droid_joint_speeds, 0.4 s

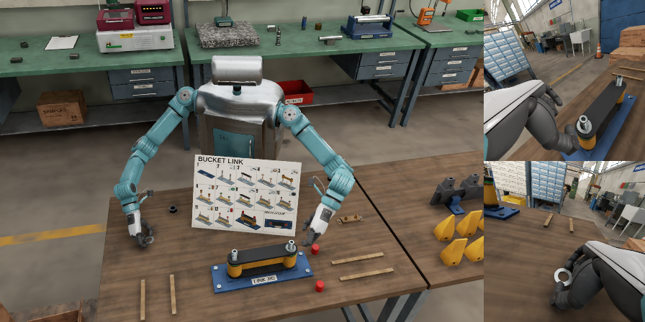R joints 60 29 -41 66 69 -55 10, 657 -172 -3, -11 45 -89, 97 22 0, 18, tips 17 23 107, 17 69 108, 6 44 68. L joints 54 54 -10 86 70 -79 23, 602 404 182, 8 -45 -89, -99 -14 -2, 28, tips 16 -17 107, 16 -77 107, 7 -43 74. Torso joints 228. Base. Camera 1408 438 1118, -75 -24 -62, -31 95 2

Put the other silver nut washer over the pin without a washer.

[0.13, 0.07, 0.03, 0.21, -0.03, -0.21, 0.21, 0.84, -0.002, -0.002, 0.000, -0.002, 0.003, 0.001, 0.000, 0.000, 0.001, 0.00, 0.00, 0.00, 0.00, 0.00, 0.00, 0.00, 0.70, 0.000, 0.000, 0.000, 0.000, 0.000, 0.000, 0.000, 0.000, 0.000, 0.000, 0.000, 0.000, 0.000]
